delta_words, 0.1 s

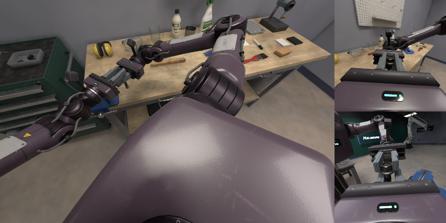R -210 344 329, -50 0 -86, -86 0 50, 20. L -188 311 358, 49 0 87, 87 1 -49, 21. Camera 560, 0 87 48, 100 0 0

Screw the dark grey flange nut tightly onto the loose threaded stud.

R right 16 away 27 tipaway 0 close 1 L right 4 up 1 near 2 cw 1 close 21
